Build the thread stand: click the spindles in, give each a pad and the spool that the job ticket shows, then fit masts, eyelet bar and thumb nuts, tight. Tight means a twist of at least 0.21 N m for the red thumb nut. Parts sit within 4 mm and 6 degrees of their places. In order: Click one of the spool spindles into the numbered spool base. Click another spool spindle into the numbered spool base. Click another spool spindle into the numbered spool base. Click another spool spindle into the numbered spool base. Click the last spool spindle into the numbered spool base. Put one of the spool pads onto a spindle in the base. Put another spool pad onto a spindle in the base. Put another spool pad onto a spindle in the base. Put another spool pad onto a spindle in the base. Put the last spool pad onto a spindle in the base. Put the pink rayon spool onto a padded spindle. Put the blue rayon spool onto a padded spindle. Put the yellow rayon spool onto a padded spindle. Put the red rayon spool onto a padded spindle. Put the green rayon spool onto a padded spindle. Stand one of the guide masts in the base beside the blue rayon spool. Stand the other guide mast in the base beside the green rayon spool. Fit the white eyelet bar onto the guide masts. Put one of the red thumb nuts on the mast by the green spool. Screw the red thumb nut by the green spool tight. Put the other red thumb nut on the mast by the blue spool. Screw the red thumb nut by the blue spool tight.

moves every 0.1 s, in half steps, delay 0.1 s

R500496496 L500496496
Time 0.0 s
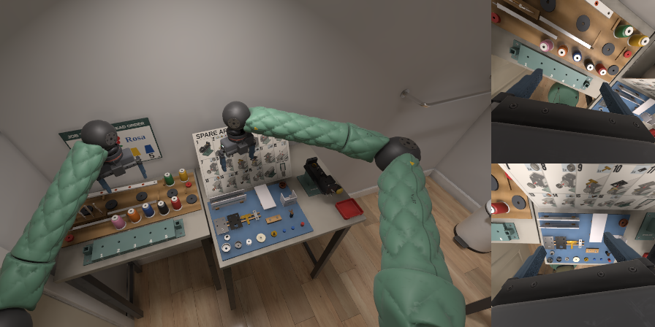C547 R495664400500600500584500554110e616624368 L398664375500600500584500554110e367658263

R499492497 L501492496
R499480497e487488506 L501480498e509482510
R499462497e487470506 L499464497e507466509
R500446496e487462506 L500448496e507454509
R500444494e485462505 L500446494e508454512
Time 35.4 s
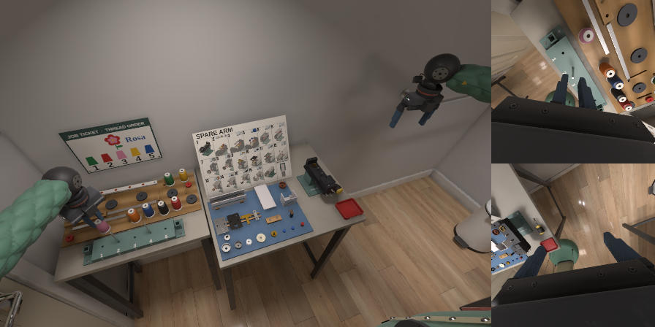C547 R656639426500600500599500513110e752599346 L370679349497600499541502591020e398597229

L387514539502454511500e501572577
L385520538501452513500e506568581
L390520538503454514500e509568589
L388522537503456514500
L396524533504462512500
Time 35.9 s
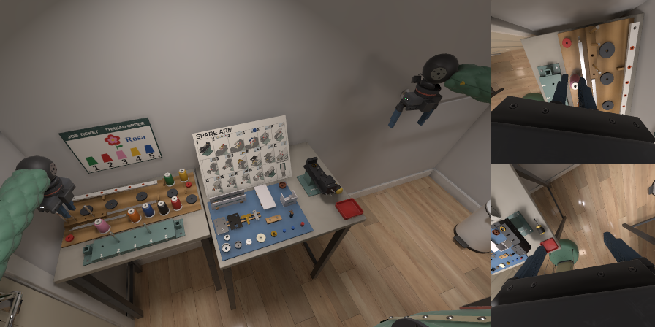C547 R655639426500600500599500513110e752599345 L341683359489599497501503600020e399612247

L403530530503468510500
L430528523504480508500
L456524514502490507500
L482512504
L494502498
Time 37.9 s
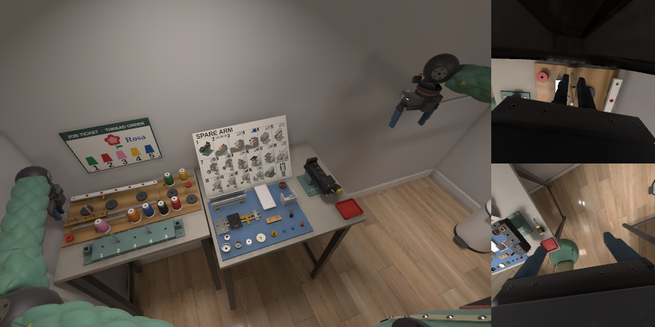C547 R655639426500600500599500513110e753599345 L321702366483598497481500598006e403626265

hold
hold
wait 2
L504476495
L512456492
L539446476
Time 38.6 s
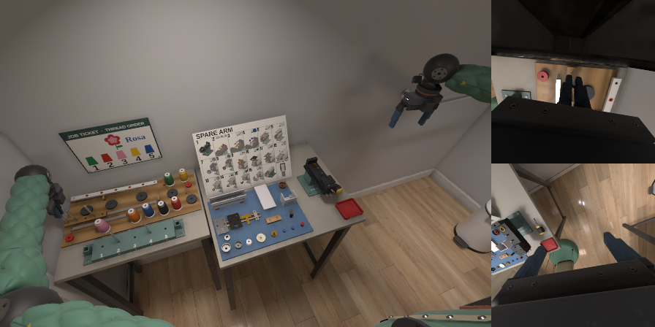C547 R655639426500600500599500513110e753599345 L322698365483598497481500598006e403624263

L572454457
L597466442
L609482436
L612496440
L612502442
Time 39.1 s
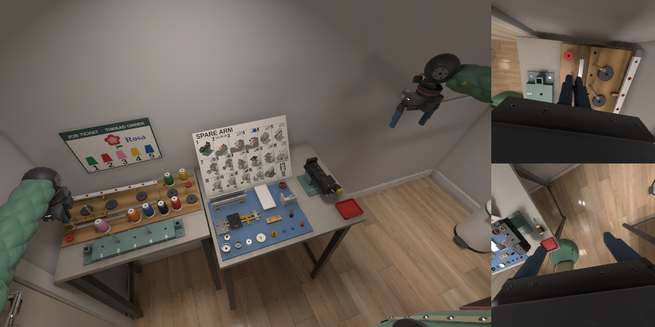C547 R656639426500600500599500513110e753599345 L342692354482598497481500598006e398612242

L607508444
L600510446
L576512458
L549514471
L525510484
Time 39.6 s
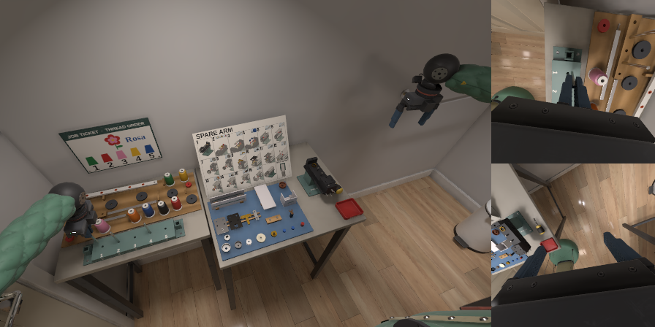C547 R656639426500600500599500513110e752599345 L365695342482598497481500598006e398596227

hold
hold
hold
L503500499
L503506499
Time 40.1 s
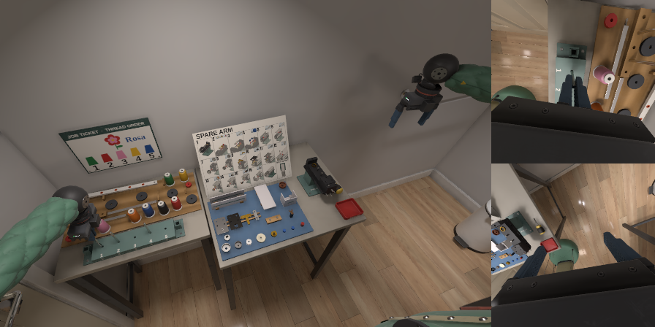C547 R655639426500600500599500513110e752599346 L367697341483598497481500598006e398595226

L503512499
L501514498
L501516498
L503518497
L503520497
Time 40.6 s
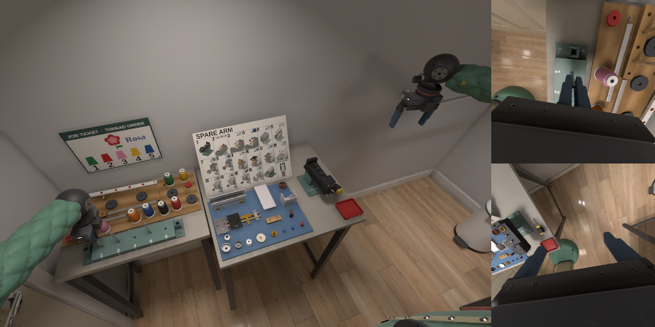C547 R656639426500600500599500513110e752599346 L366701341483598496481500598006e398597227

L503520497
L503516497
hold
L503512499501500498500
hold
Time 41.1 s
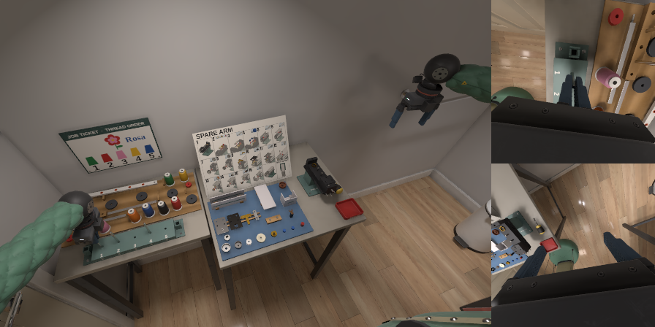C547 R656639426500600500599500513110e752599346 L367703341482598497481500598006e398598228

L503510499
L503504497
L503496497
hold
L503494497
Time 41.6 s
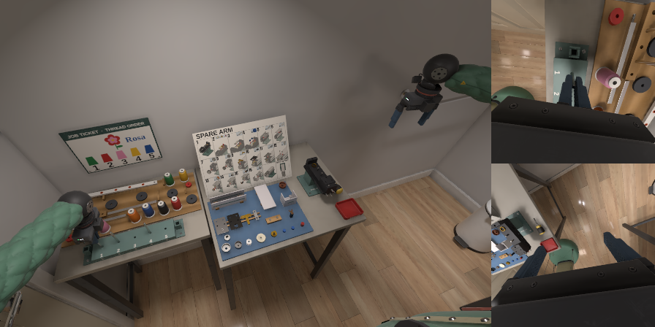C547 R655639426500600500599500513110e752600346 L366703341483599497481500598006e398598228

hold
hold
hold
L503494499500500500514
hold
hold
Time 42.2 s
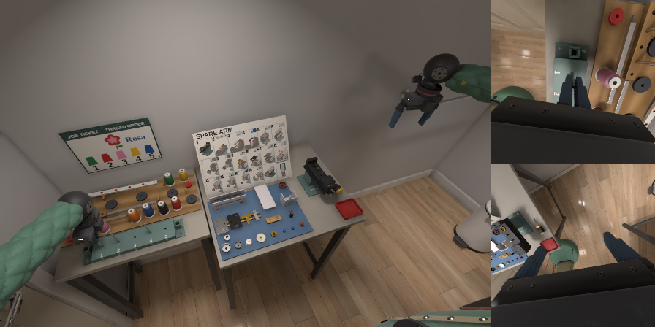C547 R656639426500600500599500513110e752599345 L367703341483598497481500598006e398597228

hold
hold
hold
L503478499
L501454498
L494422504501502498500
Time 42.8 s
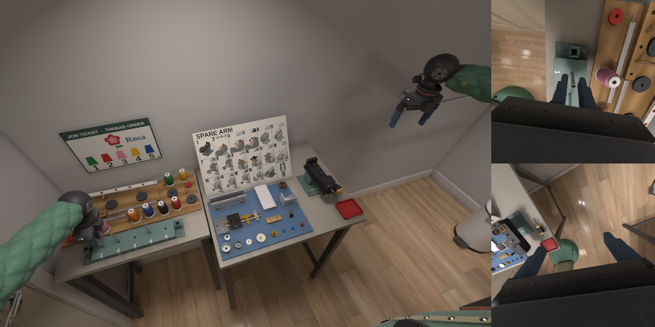C547 R655639426500600500599500513110e752599345 L367701341483598497481500598020e398597227

L482404513
L458406531500504494500
L433424547501506492500
L414452564502508488500
L406474567502510488500e501588599
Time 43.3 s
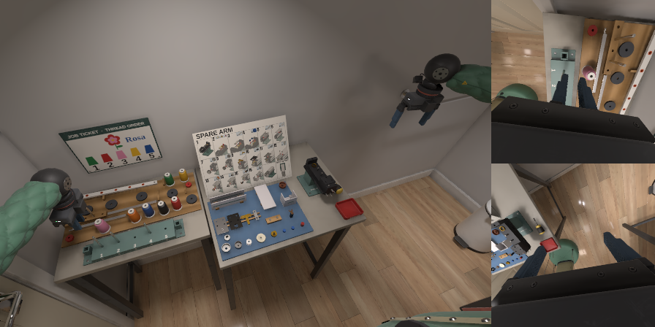C547 R656639426500600500599500513110e752599346 L356680349488599498485500599020e398601232

L406492569500510487500e511592619
L400500573502510490500
L415530566502510490500
L440556546502508494500
L464558527
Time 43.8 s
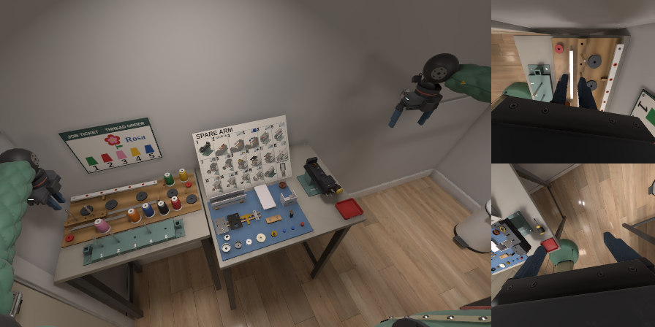C547 R655639426500600500599500513110e752599345 L334681364499600500492500600020e400617255

L486546510500502500500
L497524497
hold
hold
hold
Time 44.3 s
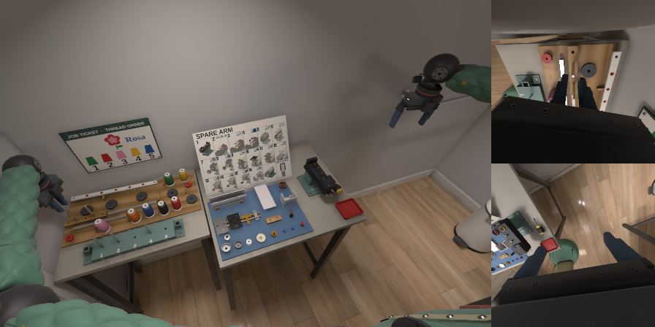C547 R656639426500600500599500513110e753599345 L329691368501600500494500600020e403623265

L504514501
L504530500
L504540500
L501538496
L501530496
